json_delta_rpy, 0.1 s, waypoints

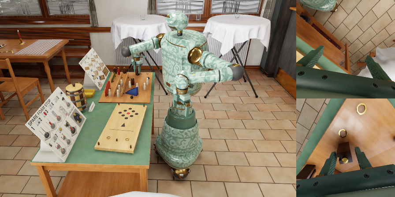R 167 -543 51, 1 1 -100, -34 94 1, 48. L 337 422 199, 0 0 -100, 0 100 0, 110. Base. Camera 1032 1328 942, -40 -76 -51, -88 47 -2

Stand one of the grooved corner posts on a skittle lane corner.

{"right": {"position": {"x": -0.5, "y": 0.6, "z": -3.0}, "rotation": {"roll": -0.3, "pitch": -0.6, "yaw": -0.5}}, "left": {"position": {"x": 0.0, "y": 0.1, "z": -0.1}}, "base": {"forward": 0.2, "left": -0.5, "turn_left": 0.1}}
